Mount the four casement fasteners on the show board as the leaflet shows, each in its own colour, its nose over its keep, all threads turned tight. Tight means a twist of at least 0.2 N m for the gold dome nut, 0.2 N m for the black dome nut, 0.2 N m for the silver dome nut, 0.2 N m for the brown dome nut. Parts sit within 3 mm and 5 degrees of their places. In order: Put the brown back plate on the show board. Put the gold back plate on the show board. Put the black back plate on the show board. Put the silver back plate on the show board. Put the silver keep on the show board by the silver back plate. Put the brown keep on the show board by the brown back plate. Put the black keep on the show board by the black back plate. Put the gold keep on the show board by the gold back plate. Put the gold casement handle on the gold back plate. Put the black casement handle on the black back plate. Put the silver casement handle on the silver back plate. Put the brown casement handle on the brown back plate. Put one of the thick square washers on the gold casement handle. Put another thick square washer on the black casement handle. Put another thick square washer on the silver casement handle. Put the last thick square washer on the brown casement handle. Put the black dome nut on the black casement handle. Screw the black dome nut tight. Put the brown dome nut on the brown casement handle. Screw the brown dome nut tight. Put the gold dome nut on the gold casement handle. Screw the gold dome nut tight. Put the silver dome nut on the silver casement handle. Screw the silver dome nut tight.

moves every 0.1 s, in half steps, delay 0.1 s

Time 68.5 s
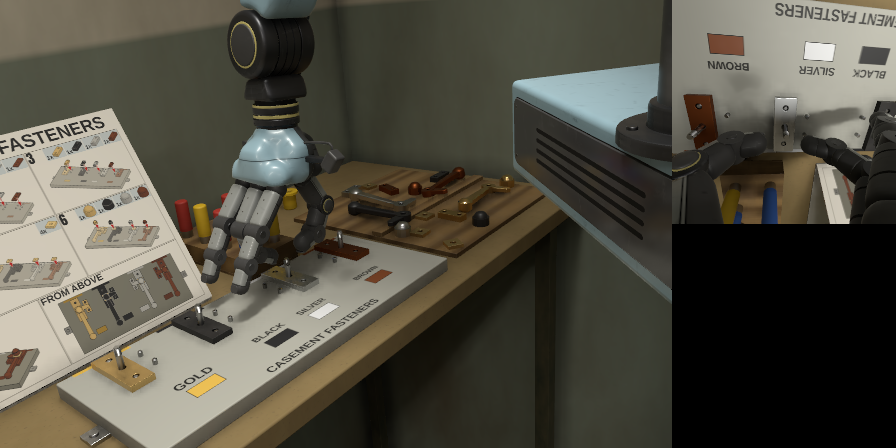C521 R479581453494600494433491426042t500466658i530613666m500532660r470611667e530411421

R528440604502498496500i500509493m500501500r500511492
R530466624502496496500t500499500e528506538
R532486630i500502498r500502498e519522549
R534498632502498498500
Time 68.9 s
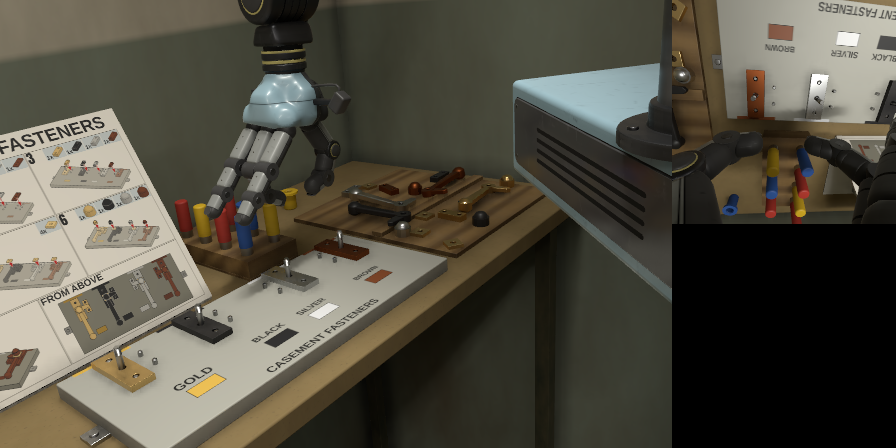C521 R485570474496600495435494424045t500464658i530624658m500533660r470623658e537411428

R536500632504498498500r500502498
R534500630504496498500r500503497
R534500630
R534500632504498498500e513546557
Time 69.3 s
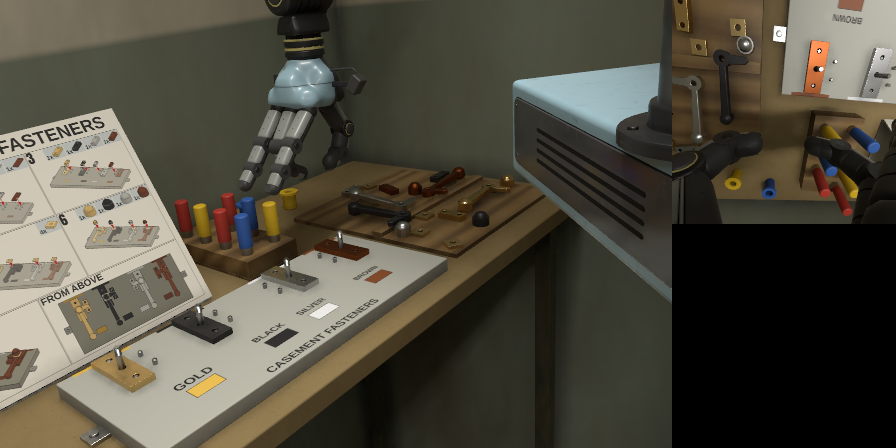C521 R491570501497600496437495423045t500464658i530624657m500533660r470622659e541419441

R534502632504498498500e511550555
R532504628504496498500e511558557
R532516626
R529532614504498498500
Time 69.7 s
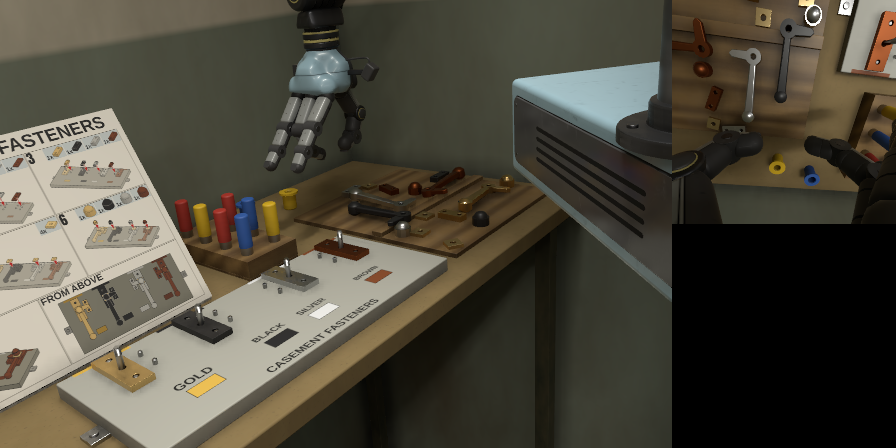C521 R498571528499600497438497421045t500464658i530624657m500533660r470622659e544431453

R524548594
R514560563504498500500
R508562537504498500500
R505552516
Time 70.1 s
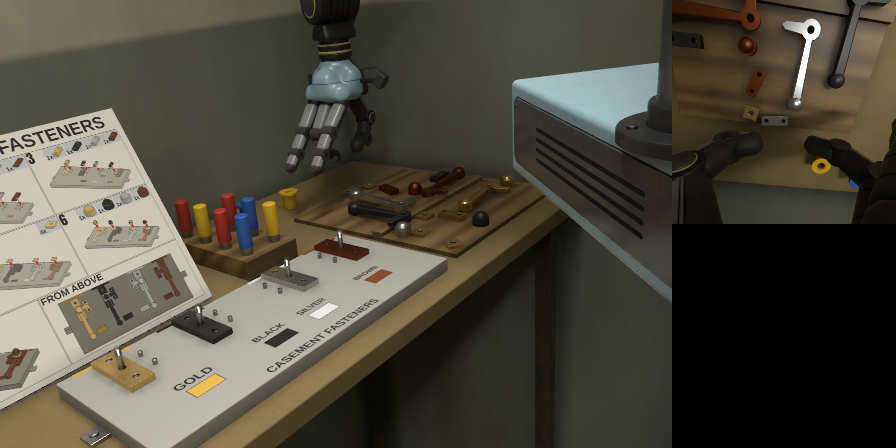C521 R503581545500600498439498421045t500464658i530624657m500533660r470622659e545446463

R500538506
R500520502
R500508498502500500500
hold
